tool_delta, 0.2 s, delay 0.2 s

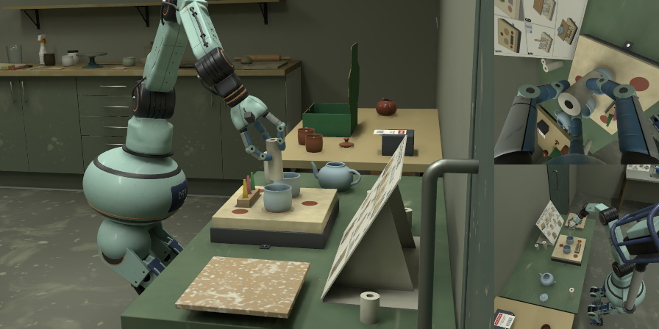R 58 367 1652, 56 83 0, -74 50 45, 31, tips 0 -20 145, 22 13 146, -22 13 145. Base. Camera 1362, -1 24 97, 100 3 0

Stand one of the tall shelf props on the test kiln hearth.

R427490572486486470485t500502499i482496492m518494492 B500500500
